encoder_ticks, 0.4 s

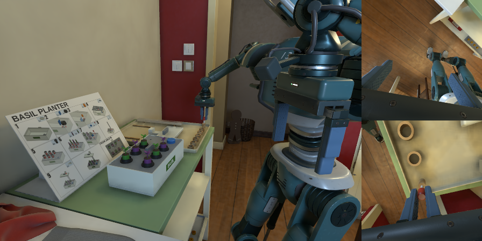R joints 58 114 -93 105 95 -56 -75, 197 -586 71, 0 0 -100, 90 -44 0, 15. L joints 98 91 -70 139 113 -108 51, 253 330 293, 0 -1 -100, 0 -100 1, 110. Torso joints 474. Base. Camera 490 643 447, -12 -95 -30, -99 12 0
2713,3348,990,3246,3128,1408,1200,15,3167,3084,1256,3624,3330,816,2632,110,474,0,0,2048

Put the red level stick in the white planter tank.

2716,3375,1033,3262,3142,1364,1193,0,3167,3083,1256,3624,3330,816,2632,110,474,0,0,2048
